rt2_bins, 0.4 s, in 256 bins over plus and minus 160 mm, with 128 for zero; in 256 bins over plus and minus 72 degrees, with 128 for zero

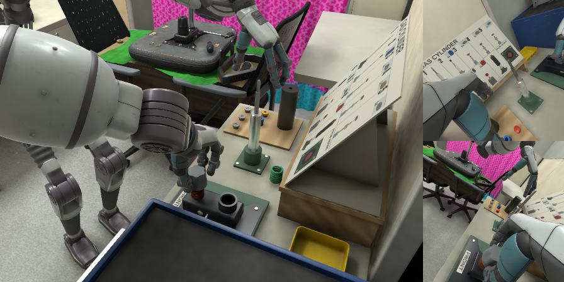R 696 2 114, 0 0 -100, -19 98 0, 47, tips 21 25 153, 30 91 155, 6 93 154. L 609 332 205, 0 0 -100, -100 0 0, 119, tips 21 13 152, 30 -130 154, 6 -130 154. Base. Camera 1087 -371 637, -53 58 -62, 74 67 -1

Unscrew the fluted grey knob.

0 128 128 128 128 128 128 166 128 125 128 128 129 128 128 122 128 128 128 128 128 128 128 0 128 128 128 128 128 128 128 128 128 128 128 128
